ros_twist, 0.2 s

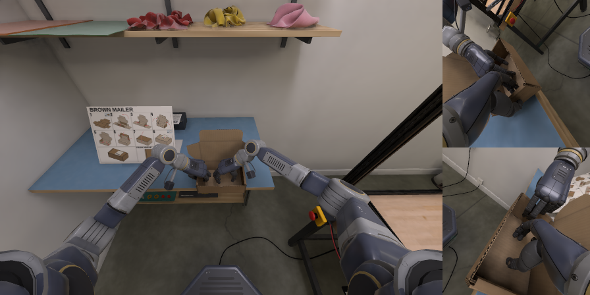R 508 -23 817, 0 0 -100, -1 100 0, 50, tips 15 14 124, 24 79 125, 6 79 125, -10 41 66, -22 39 60. L 501 107 843, 25 10 -96, -1 99 10, 21, tips 16 -39 123, 24 -76 125, 7 -73 126, -10 -41 62, -21 -40 57. Base. Head 0 45. Camera 113 0 1439, 71 0 -71, 0 -100 0

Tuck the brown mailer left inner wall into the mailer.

right_twist: {linear: {x: 0.000, y: 0.000, z: 0.000}, angular: {x: 0.00, y: 0.00, z: 0.00}}
right_gripper: {position: 0.050}
right_thumb: {thumb_x: 0.000, thumb_y: 0.000, thumb_z: 0.000}
right_index: {index_x: 0.000, index_y: 0.000, index_z: 0.000}
right_middle: {middle_x: 0.000, middle_y: 0.000, middle_z: 0.000}
right_ring: {ring_x: 0.000, ring_y: 0.000, ring_z: 0.000}
right_little: {little_x: 0.000, little_y: 0.000, little_z: 0.000}
left_twist: {linear: {x: 0.001, y: 0.000, z: 0.004}, angular: {x: 0.00, y: 0.00, z: 0.00}}
left_gripper: {position: 0.004}
left_thumb: {thumb_x: 0.000, thumb_y: -0.017, thumb_z: -0.002}
left_index: {index_x: 0.000, index_y: 0.009, index_z: 0.000}
left_middle: {middle_x: -0.004, middle_y: 0.011, middle_z: -0.005}
left_ring: {ring_x: 0.000, ring_y: 0.000, ring_z: 0.000}
left_little: {little_x: 0.000, little_y: 0.000, little_z: 0.000}
cmd_vel: {linear: {x: 0.000, y: 0.000}, angular: {z: 0.00}}
head: {pan: 0.00, tilt: 0.00}
